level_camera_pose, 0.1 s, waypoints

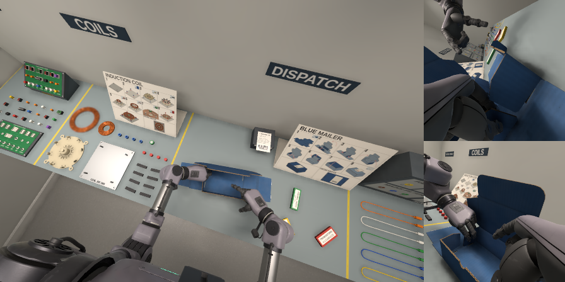R 120 795 28, -47 87 13, -22 -26 94, 72, tips 15 -13 123, 26 105 124, 5 44 74, -11 40 66, -27 37 60. L -35 891 161, 33 86 39, -93 23 29, 0, tips 15 -42 123, 21 -53 125, 5 -54 124, -12 -43 56, -28 -40 51. Base. Camera 1788, 0 93 36, 100 0 0
R530699257453587513478474594072t500500500i500500500m500500500r500500500l500500500 L491723290533586539407523529000t500500500i500500500m500500500r500500500l500500500 B500500500

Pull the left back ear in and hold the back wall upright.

R527698259451583529486460591072t500499500l500500501 L491723290533586538407523529000t505473486i498519490m500516492r500501500l500501501
